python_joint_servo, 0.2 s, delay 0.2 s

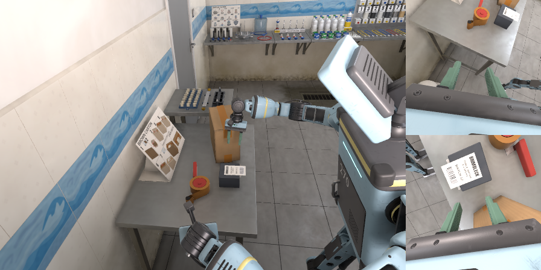R joints 56 60 -35 74 79 -92 100, 488 -494 203, 8 24 -97, 99 -13 5, 49. L joints 89 39 -78 78 112 -60 133, 582 137 298, 15 -68 -72, -97 -23 1, 51. Torso joints 505. Base. Camera 446 669 1044, 15 -82 -56, -99 -13 -7
right.servo_j([0.978, 1.039, -0.611, 1.292, 1.384, -1.604, 1.753])
right.gripper.move(0.049)
left.servo_j([1.560, 0.685, -1.367, 1.355, 1.949, -1.046, 2.316])
left.gripper.move(0.051)
torso.move(0.505)
base.move(0.000, 0.000, 0.000)

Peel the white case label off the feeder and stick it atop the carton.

right.servo_j([0.719, 1.207, -0.571, 1.651, 1.306, -1.258, 1.517])
right.gripper.move(0.034)
left.servo_j([1.560, 0.685, -1.367, 1.354, 1.950, -1.047, 2.316])
